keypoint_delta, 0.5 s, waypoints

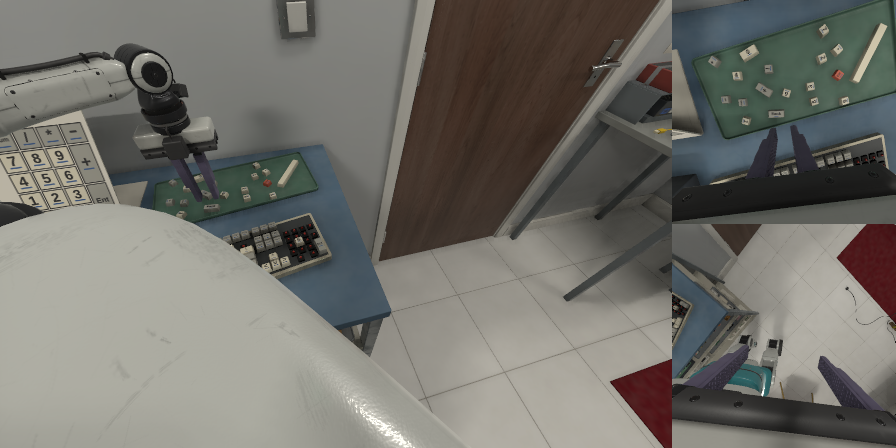R 312 72 -27, 0 100 0, 75 0 -66, 128. L -297 409 452, 1 100 0, 97 -1 25, 25. Base. Head 41 49. Camera 1337, 0 75 66, 100 0 0

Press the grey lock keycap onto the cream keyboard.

R500500500 L409527539499501497498500502 B500500500
